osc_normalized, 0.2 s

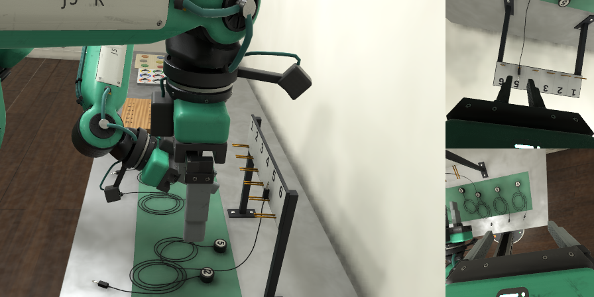R 489 -308 386, 0 0 -100, 0 -100 0, 110. L 549 -74 247, 91 0 -42, 0 100 0, 30. Camera 446 -682 657, 17 86 -49, 99 -13 11

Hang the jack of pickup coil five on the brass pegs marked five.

[0.003, 0.001, -0.001, 0.000, 0.000, 0.000, -1.00, -0.010, 0.001, 0.001, 0.000, 0.000, 0.000, 0.46]
